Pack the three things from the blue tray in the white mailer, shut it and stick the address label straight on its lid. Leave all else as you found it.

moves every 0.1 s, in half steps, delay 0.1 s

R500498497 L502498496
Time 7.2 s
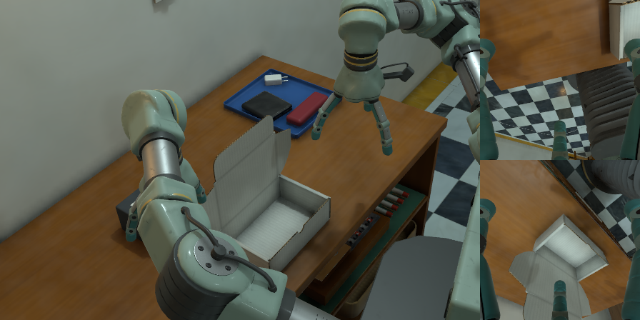C540 R541677483500600500459500409142t500418647i571541647m429541647e594643521 L457679424500600500542500591142t500582647i571459647m429459647e477630357

R500494497 L502494496
R500484497e497488500 L502484496e500490506
R502468496e497472500 L500470497e500476506
R502452496e497456500 L502452499e500458506
R502438496e497442500 L503438497e501444507
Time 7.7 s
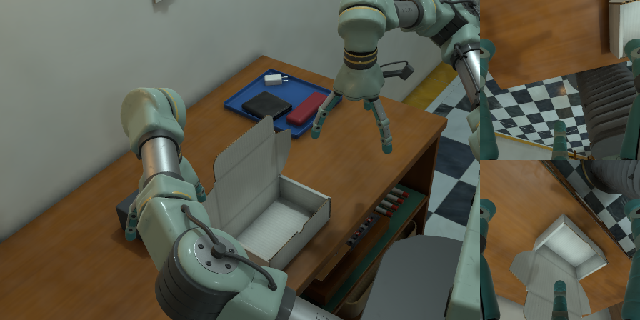C540 R541676483500600500459500409142t500418647i571541647m429541647e594642521 L456677424500600500542500591142t500582647i571459647m429459647e477629357

R503426497e496434498 L503426497e504436507
R503424497e496432498 L502424496e504434507
R502428496e496434498 L502430496e502436506
R500436497e497438500 L502436496e500440506
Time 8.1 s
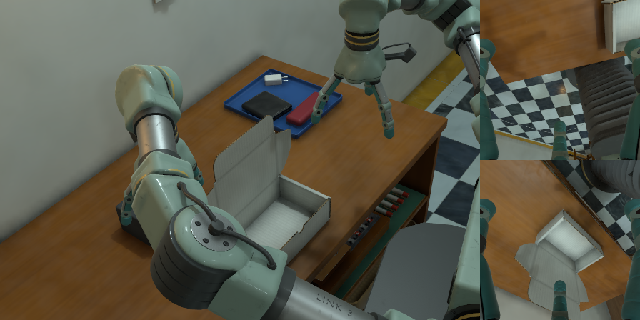C540 R541666483500600500459500409142t500418647i571541647m429541647e594632521 L457667424500600500542500591142t500582647i571459647m429459647e478619357

R500436497e497438500 L500436497e500440506
R500434497e497438500 L500434497e500440506
R502432496e497436500 L500434497e501440507
R502436496e497440500 L503438497e500442506
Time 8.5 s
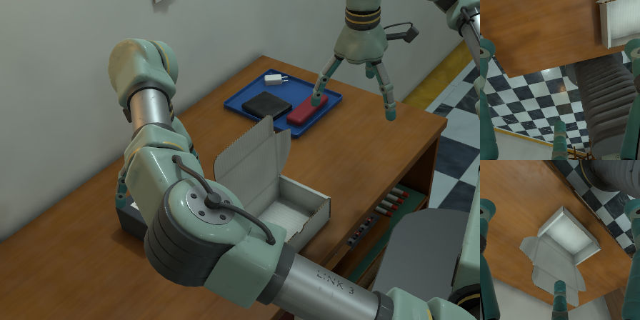C540 R541656483500600500459500409142t500418647i571541647m429541647e594623520 L456657424500600500542500591142t500582647i571459647m429459647e478609358

R502438496e497440500 L503438497e500442506
R500438497e497440500 L502438496e500442506
R500440497e497442500 L502440496e498444504
R500448497e497448503 L502450496e495450504
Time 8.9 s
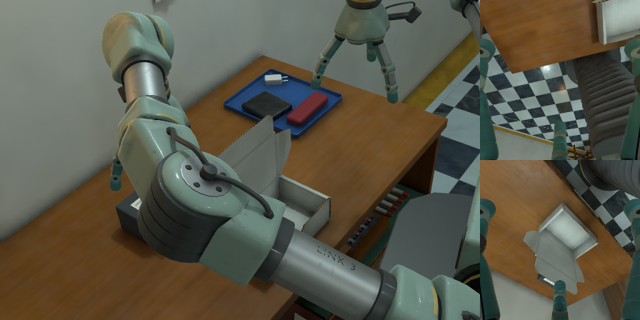C540 R541646483500600500459500409142t500418647i571541647m429541647e594613520 L457648424500600500542500591142t500582647i571459647m429459647e478600358

R502464496e497462503 L502464496e495464504
hold
hold
hold
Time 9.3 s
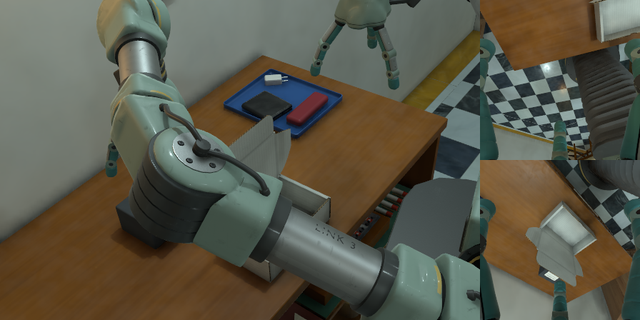C540 R541640483500600500459500409142t500418647i571541647m429541647e594606521 L457641424500600500542500591142t500582647i571459647m429459647e477593357

hold
hold
R498498504506474500500t500507500i494496500m506496500
R494502515511446501500t500512500i490494500m510494500
R490504522515424503500t500511500i490494500m510494500
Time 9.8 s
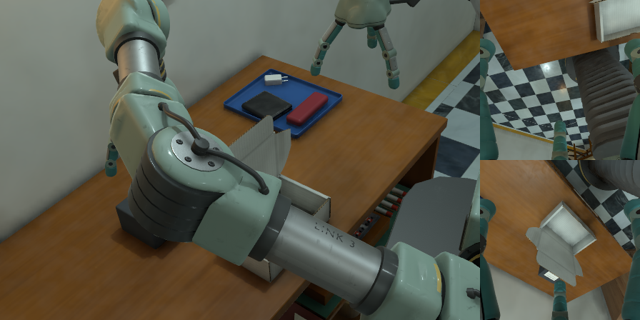C540 R541640483500600500460500408142t500420647i569540647m431540647e594606521 L456641424500600500542500591142t500582647i571459647m429459647e477592357

R489506525517414501500t500504501i497499501m503499501
R489506525517412501500t500511503i483490503m517490503
R491508526517412501500t500499499i498499499m502499499
R489508527517412501500t500499498i500500498m500500498
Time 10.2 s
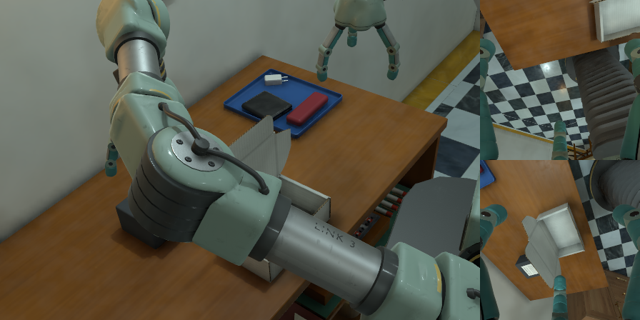C540 R539641487498600508501508400121t500431648i559534648m441534648e596604520 L456641424500600500542500591142t500582647i571459647m429459647e477592357

R489508527517410501500t500497498i504502498m496502498
R489508527518410500500t500514501i484491500m516491500
R491508526518410500500t500501500i502501500m498501500
R491508526520412499500
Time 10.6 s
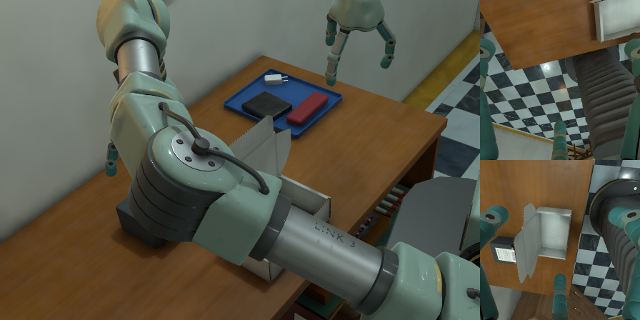C540 R537643492492599514547516413112t500434647i554531647m446531647e599604520 L457641424500600500542500591142t500582647i571459647m429459647e477592357

R491508526520412496500t500493499i510506499m490506499
R488508526523412494500
R489508527523412494500
R489510527525412492500
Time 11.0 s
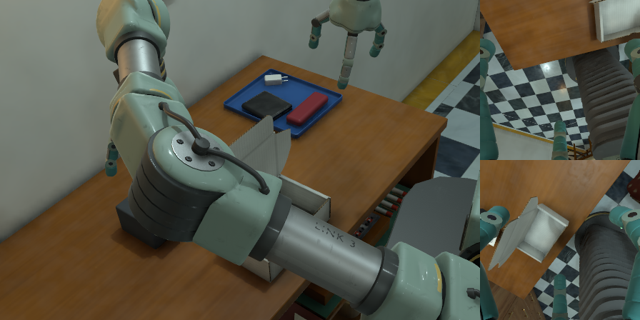C540 R535645497486597519581522446119t500432647i558534647m442534647e602605521 L457641424500600500542500591142t500582647i571459647m429459647e477592357

R489510527526412491500
R489510527529412491500
R489508527531414490500
R491508526531414490500
